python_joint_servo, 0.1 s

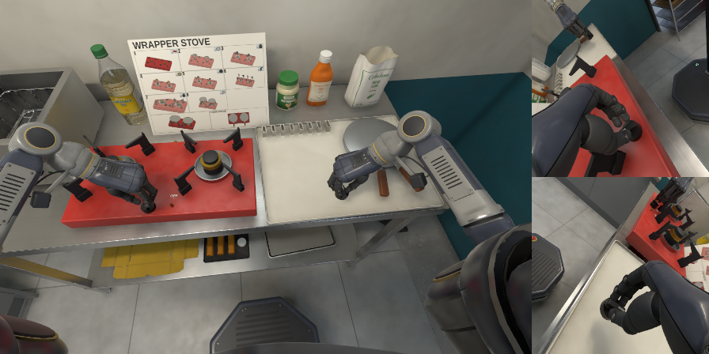R joints 73 50 -80 88 86 -89 -79, 407 -257 81, 0 0 -100, 0 100 0, 8, tips 15 32 124, 24 55 125, 6 54 125, -10 42 57, -22 42 51. L joints 67 59 -80 80 95 -91 -85, 426 273 104, -2 -2 -100, 10 99 -2, 10, tips 15 -35 124, 24 -61 126, 7 -59 125, -10 -43 56, -22 -42 51. Torso joints 719. Base. Head -7 57. Camera 103 -9 666, 53 -6 -84, -12 -99 0
right.servo_j([1.270, 0.875, -1.400, 1.534, 1.500, -1.555, -1.374])
right.gripper.move(0.008)
right.move_thumb(0.015, 0.032, 0.124)
right.move_index(0.024, 0.055, 0.125)
right.move_middle(0.006, 0.054, 0.125)
right.move_ring(-0.010, 0.042, 0.057)
right.move_little(-0.022, 0.042, 0.051)
left.servo_j([1.171, 1.026, -1.392, 1.400, 1.666, -1.595, -1.476])
left.gripper.move(0.010)
left.move_thumb(0.015, -0.035, 0.124)
left.move_index(0.024, -0.061, 0.126)
left.move_middle(0.007, -0.059, 0.125)
left.move_ring(-0.010, -0.043, 0.056)
left.move_little(-0.022, -0.042, 0.051)
torso.move(0.719)
base.move(0.000, 0.000, 0.000)
head.move(-0.121, 0.999)

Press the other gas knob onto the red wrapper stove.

right.servo_j([1.168, 0.874, -1.405, 1.644, 1.478, -1.500, -1.182])
right.gripper.move(0.000)
right.move_thumb(0.016, 0.042, 0.122)
right.move_index(0.023, 0.051, 0.124)
right.move_middle(0.006, 0.050, 0.123)
right.move_ring(-0.010, 0.042, 0.056)
right.move_little(-0.021, 0.041, 0.051)
left.servo_j([1.208, 1.093, -1.352, 1.415, 1.727, -1.665, -1.470])
left.gripper.move(0.021)
left.move_thumb(0.015, -0.029, 0.124)
left.move_index(0.024, -0.066, 0.126)
left.move_middle(0.007, -0.065, 0.125)
left.move_ring(-0.010, -0.043, 0.058)
left.move_little(-0.022, -0.041, 0.052)
